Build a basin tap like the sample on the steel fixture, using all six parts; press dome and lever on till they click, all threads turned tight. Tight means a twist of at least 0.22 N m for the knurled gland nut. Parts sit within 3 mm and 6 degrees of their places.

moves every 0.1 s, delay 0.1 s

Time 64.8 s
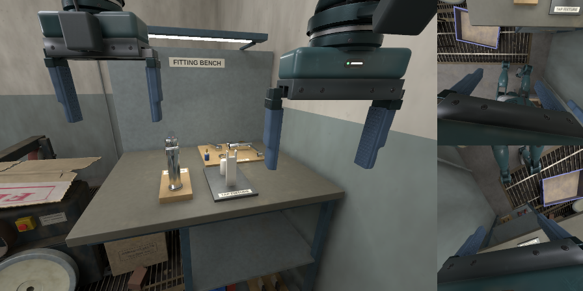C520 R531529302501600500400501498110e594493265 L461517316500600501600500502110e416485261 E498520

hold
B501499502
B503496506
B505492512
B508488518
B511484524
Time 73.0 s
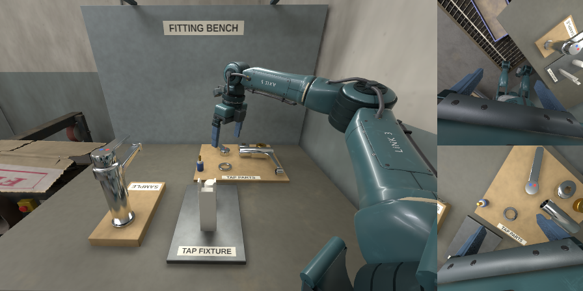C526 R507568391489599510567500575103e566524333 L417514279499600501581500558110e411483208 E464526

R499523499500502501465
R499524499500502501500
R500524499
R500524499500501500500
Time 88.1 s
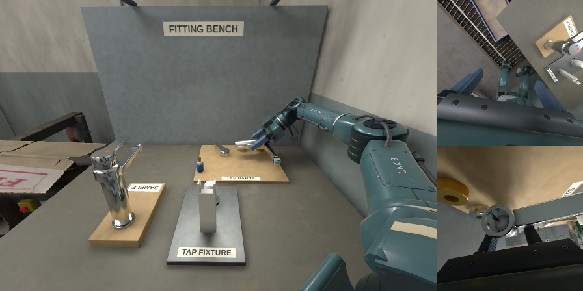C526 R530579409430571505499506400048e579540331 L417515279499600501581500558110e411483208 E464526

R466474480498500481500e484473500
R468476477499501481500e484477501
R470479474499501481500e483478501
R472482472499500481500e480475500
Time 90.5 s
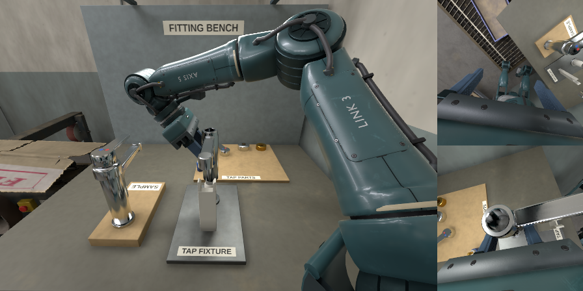C526 R496558346563578499498501400048e532501323 L417514279499600501581500558110e411483208 E464526

R499508500499501500500
R498516500498501501500
R499519500
R500516500
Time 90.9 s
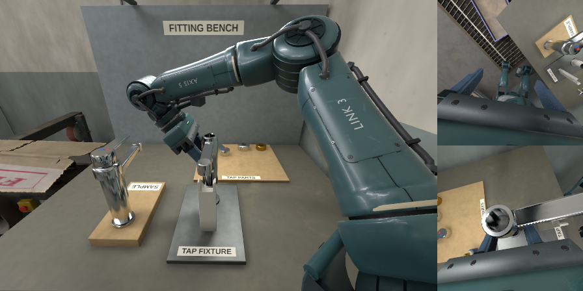C526 R496562347563578498497500400048e531502324 L417514279499600501581500558110e411483208 E464526

R500509499
hold
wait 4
R499497498
hold
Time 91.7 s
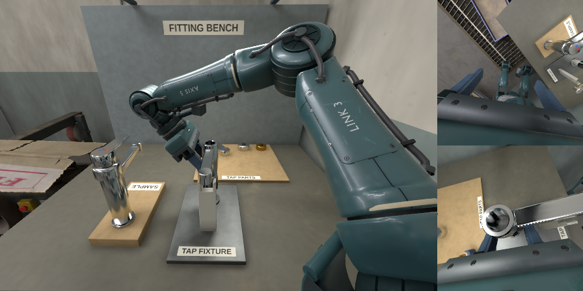C526 R496567347562578498497499400048e531504326 L417514279499600501581500558110e411483208 E464526

hold
hold
R499508498
R499518497
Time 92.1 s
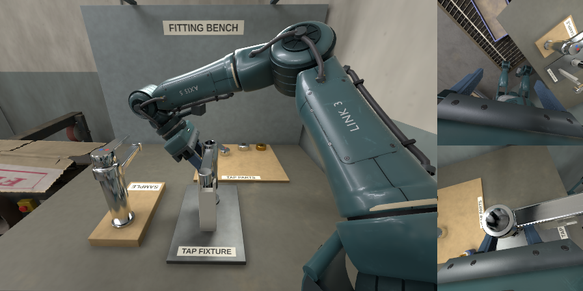C526 R496567347562578498497500400048e531504325 L417514279499600501581500558110e411483208 E464526

R500521496
R500518496
R500515496
R500512496
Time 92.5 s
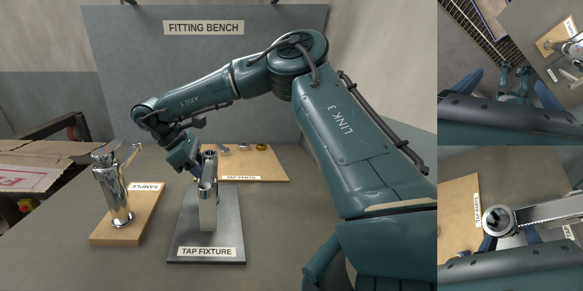C526 R496574346562578499497501400048e530506327 L417514279499600501581500558110e411483208 E464526

R500506496
R500505496
hold
hold
R500506496498500500515
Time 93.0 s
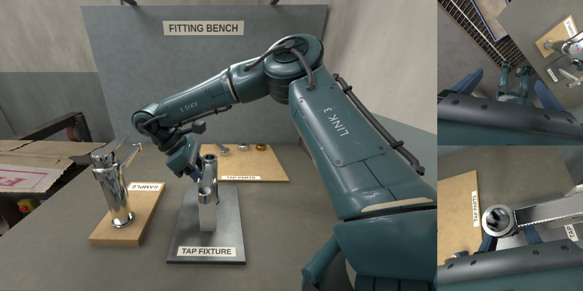C526 R496577347562578499498501400048e529508328 L417514279499600501581500558110e411483208 E464526

hold
hold
hold
R496495500
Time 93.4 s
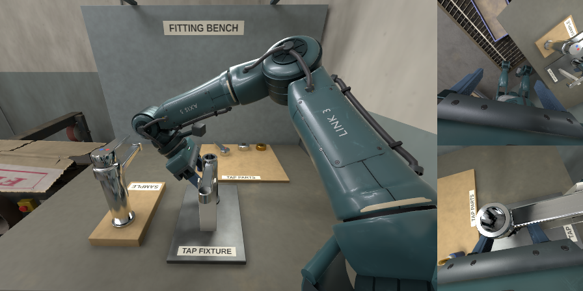C526 R496578346562578498498499400063e529508328 L417514279499600501581500558110e411483208 E464526

R489486500
R483477501500498501500
R481472502500494501500e488489489
R483472503500489503500
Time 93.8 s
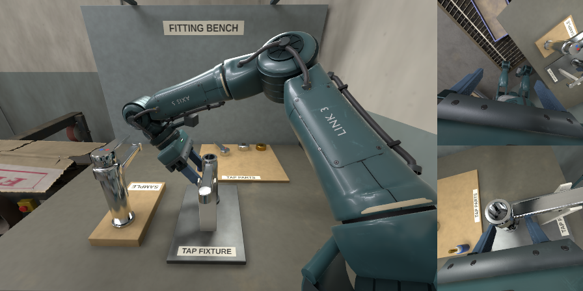C526 R491571346562579499500499400063e527507327 L417514279499600501581500558110e411483208 E464526

R486474506500485504500
R489476510500482505500
R490477514500481505500
R492480518499481505500
